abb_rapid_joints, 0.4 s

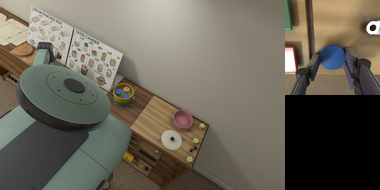R joints -101 94 86 64 87 95 36, 455 603 28, 0 0 -100, 1 -100 0, 45. Torso joints 552. Base. Camera -34 -275 1037, 57 21 -79, 52 -84 15
MoveAbsJ [-101.2,94.4,86.5,63.7,87.4,95.2,36.4], vmax, fine, tool0;
g_MoveTo 45.0;
Set_torso [552.2];
Set_base [0.0,0.0,0.0];

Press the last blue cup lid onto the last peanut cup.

MoveAbsJ [-102.6,99.5,82.7,70.2,83.2,100.0,30.4], vmax, fine, tool0;
g_MoveTo 36.7;
